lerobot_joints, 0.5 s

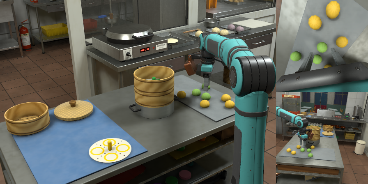R joints 34 3 97 0 80 -70, 578 -346 79, 0 0 -100, -59 81 0, 59. Base. Camera -434 774 736, 75 -52 -42, -59 -81 -4
{"j1.pos": 33.8, "j2.pos": 2.6, "j3.pos": 97.0, "j4.pos": 0.1, "j5.pos": 80.4, "j6.pos": -70.0, "grip.pos": 53, "forward.pos": 0.0, "left.pos": 0.0, "turn_left.pos": 0.0}

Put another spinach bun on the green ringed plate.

{"j1.pos": 33.7, "j2.pos": 3.1, "j3.pos": 101.7, "j4.pos": 0.0, "j5.pos": 74.9, "j6.pos": -69.8, "grip.pos": 47, "forward.pos": 0.0, "left.pos": 0.0, "turn_left.pos": 0.0}
